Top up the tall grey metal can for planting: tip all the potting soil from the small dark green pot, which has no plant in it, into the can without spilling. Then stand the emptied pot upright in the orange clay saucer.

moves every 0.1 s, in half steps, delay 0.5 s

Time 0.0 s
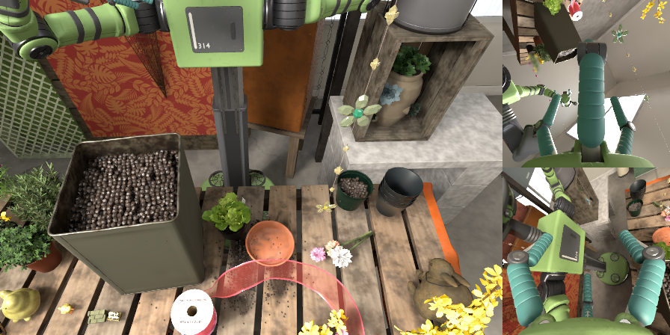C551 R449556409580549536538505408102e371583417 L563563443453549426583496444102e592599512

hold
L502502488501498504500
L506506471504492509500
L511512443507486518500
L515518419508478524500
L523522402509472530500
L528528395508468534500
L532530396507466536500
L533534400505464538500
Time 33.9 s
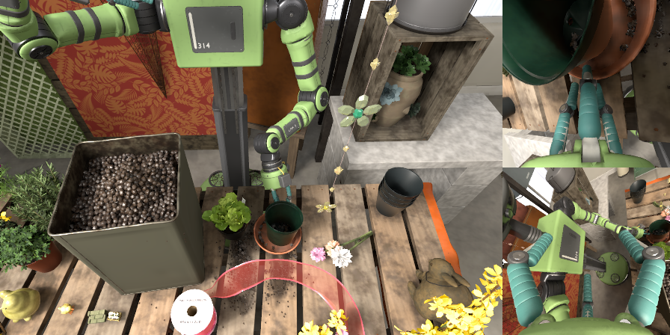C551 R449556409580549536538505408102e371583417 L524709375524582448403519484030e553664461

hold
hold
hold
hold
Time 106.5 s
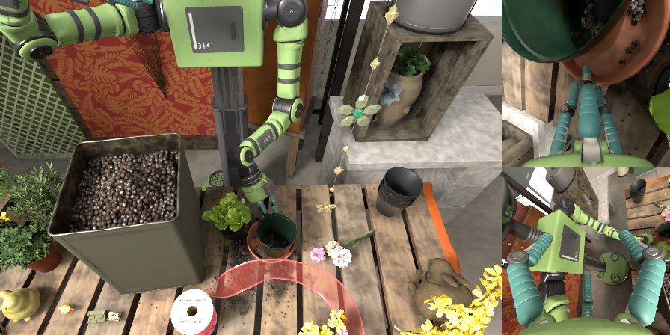C551 R449556409580549536538505408102e371583417 L514709368541582460417516447028e530666449

L527504495500540500500
L522504494500534500500
L513504494500524500500
L507502495500514500500
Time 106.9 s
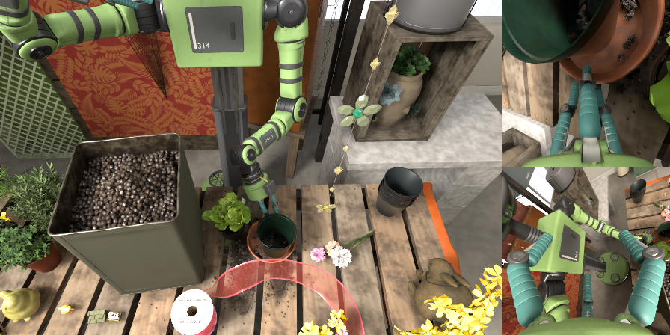C551 R449556409580548536538505408102e371583417 L515709368538582456411519458028e533666450

hold
hold
hold
hold
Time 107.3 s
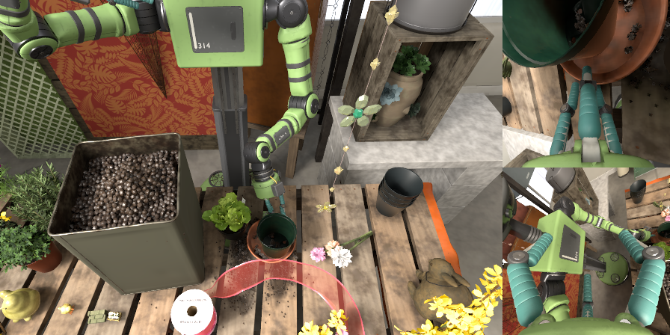C551 R449556409580549536538505408102e371583417 L519709368528582450404519477028e543665453

hold
hold
hold
hold
hold
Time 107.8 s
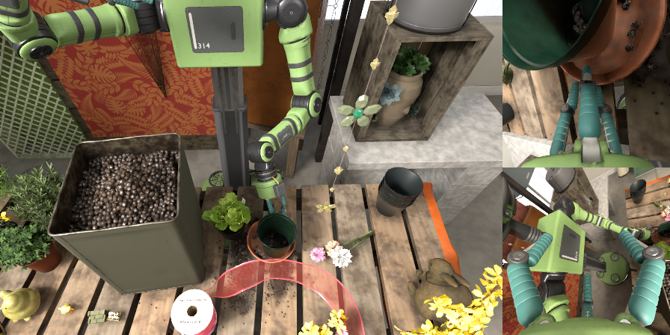C551 R449556409580548536538505408102e371583417 L520710367526582448404519481028e546665454

L500502500500500500472
hold
L498500500500496500500
L494498501502492500500
L487494504500482500500
L481494505500472500500
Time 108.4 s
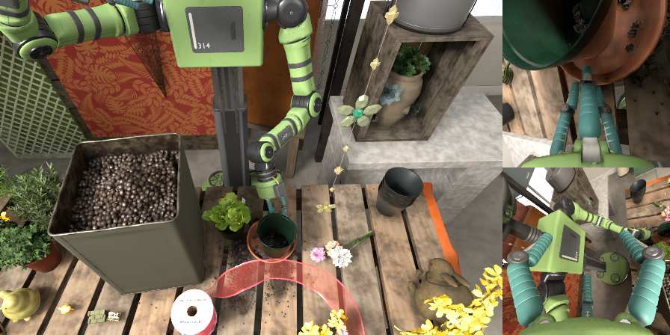C551 R449556409580549536538505408102e371583417 L520710367526582448404519481027e546665454

L477496506498466500500
L475498503498464502500
L477500504498468502500
L479502502498472502500
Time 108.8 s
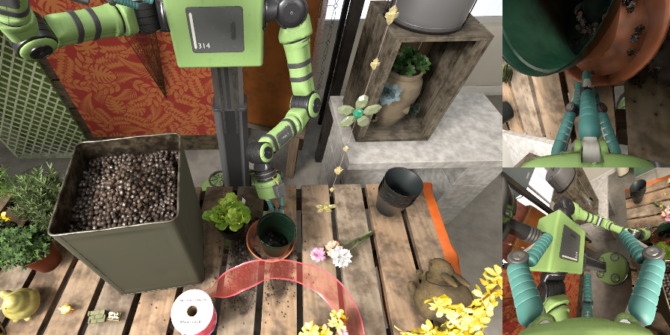C551 R449556409580549536538505408102e371583417 L520710367527582449404519480011e545665453

hold
L492502500500490500500
hold
hold
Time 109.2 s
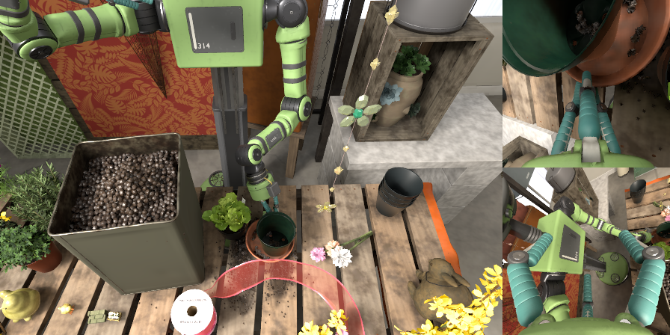C551 R449556408580549536538505408102e371583417 L517709368535582455409519464011e537666451

L500502500
hold
hold
L500502500498500500505
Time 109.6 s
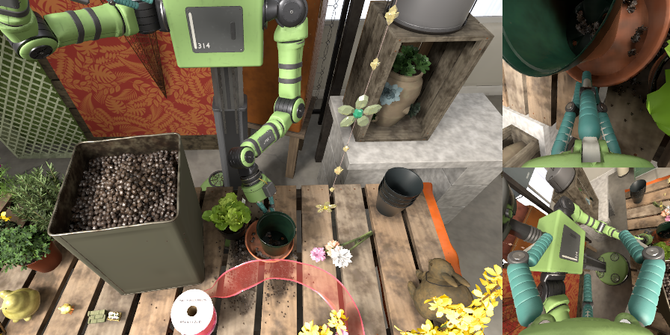C551 R449556409580549536538505408102e371583417 L514710368540582459414519453011e531666449

hold
L500502500500500500509
hold
hold
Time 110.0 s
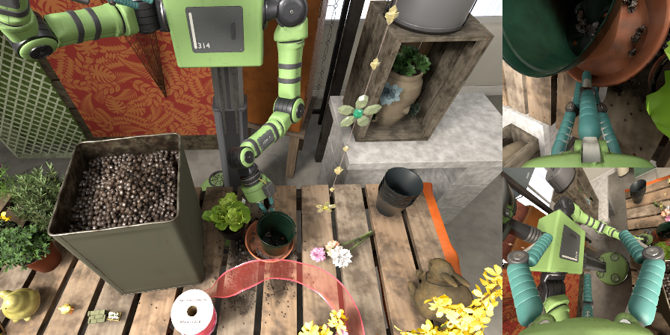C551 R449556409580549536538505408102e371583417 L514710368540582460414519453011e530666449

hold
L500502500500500500510
hold
hold
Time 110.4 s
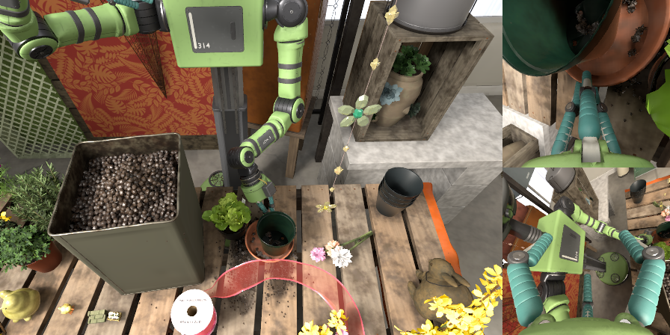C551 R449556409580549536538505408102e371583417 L514710368541582459414519452012e531666449

hold
hold
L500498500500500500492
hold
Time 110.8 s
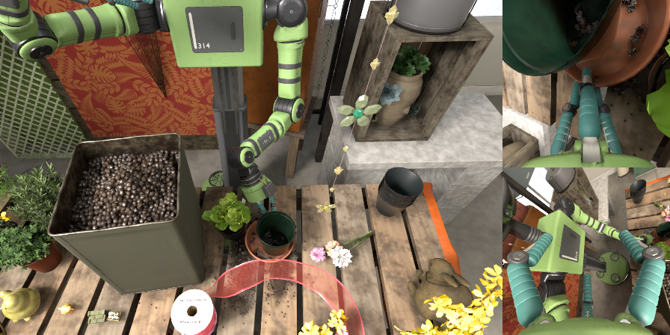C551 R449556409580549536538505408102e371583417 L514710368540582459414519453022e530666449

hold
hold
hold
hold
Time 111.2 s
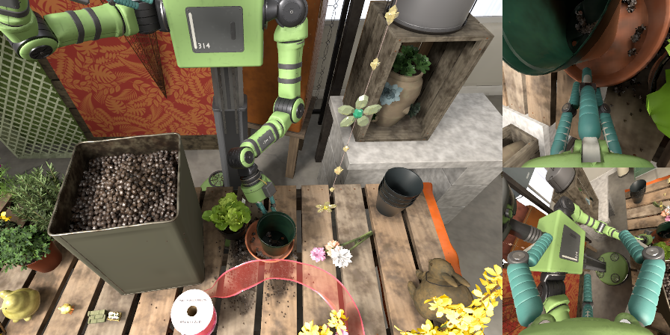C551 R449556409580549536538505408102e371583417 L514710368541582459414519453022e530666449

hold
hold
hold
hold
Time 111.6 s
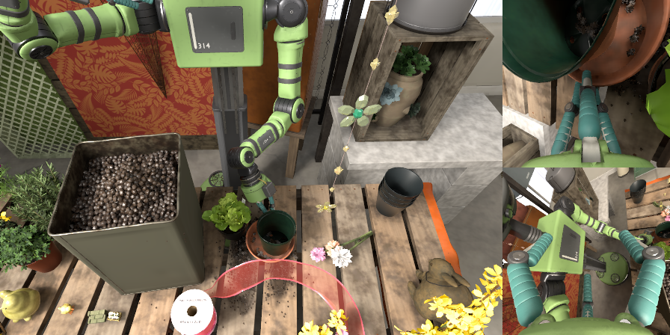C551 R449556409580549536538505408102e371583417 L514710368541582459414519453014e530666449

hold
hold
hold
hold
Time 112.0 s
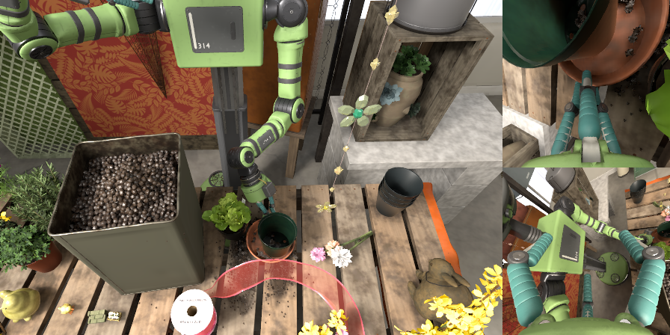C551 R449556409580549536538505408102e371583417 L514710368541582459414519453014e530666449

hold
hold
hold
hold
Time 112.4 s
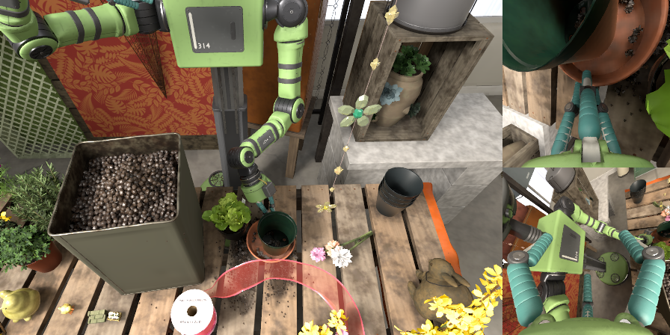C551 R449556409580549536538505408102e371583417 L514710368541582459414519453014e531666449

hold
hold
hold
hold
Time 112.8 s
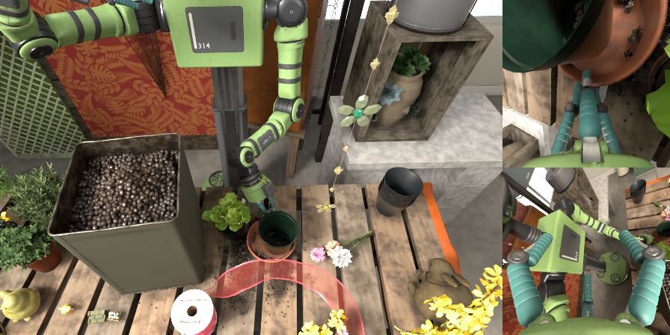C551 R449556409580549536538505408102e371583417 L514710368541582459414519453014e531666449

hold
L500500500500500500486
hold
hold
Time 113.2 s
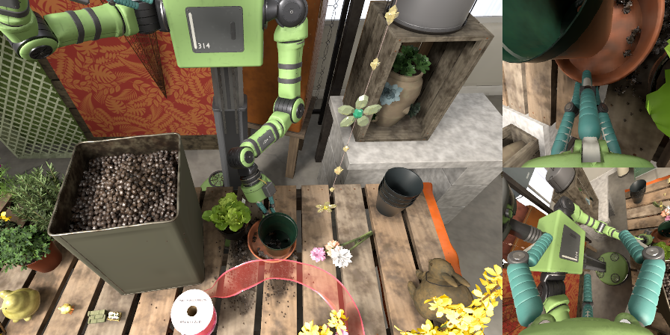C551 R449556409580549536538505408102e371583417 L514710368541582459414519453014e531666449

hold
hold
hold
hold
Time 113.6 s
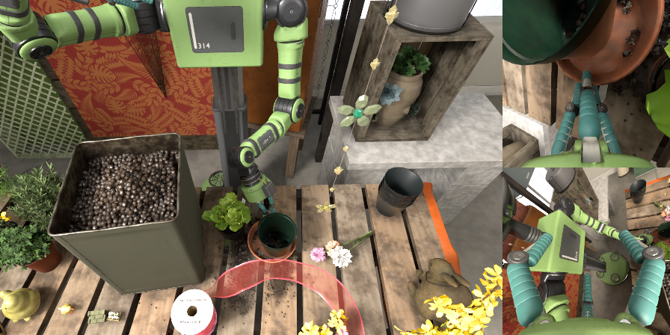C551 R449556409580549536538505408102e371583417 L514710368541582459414519453011e531666449

hold
hold
hold
hold
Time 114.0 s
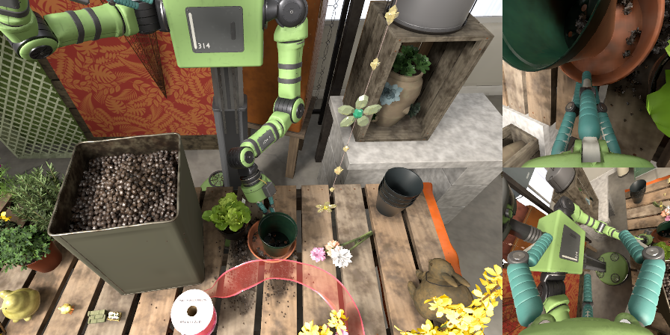C551 R449556409580549536538505408102e371583417 L514710368541582459414519453011e531666449

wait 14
L500500500500500500504
hold
L500500500500500500507
hold
L500500500500500500510
hold
hold
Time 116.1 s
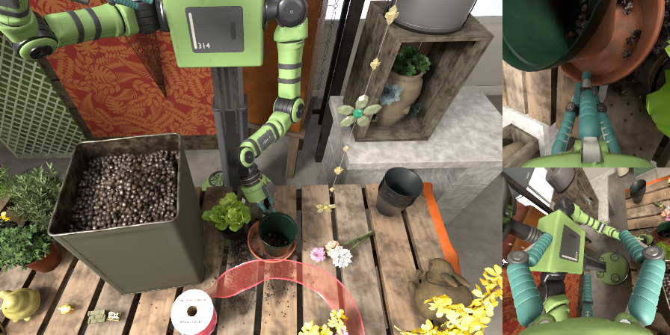C551 R449556409580549536538505408102e371583417 L514710368541582459414519453011e530666449

hold
hold
L500500500500500500490
hold
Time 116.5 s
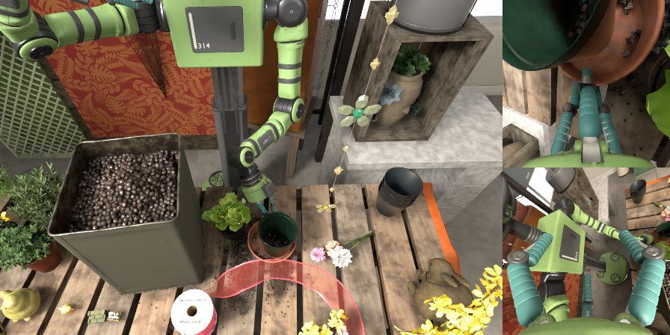C551 R449556409580549536538505408102e371583417 L514710368541582459414519453021e530666449

hold
hold
hold
hold
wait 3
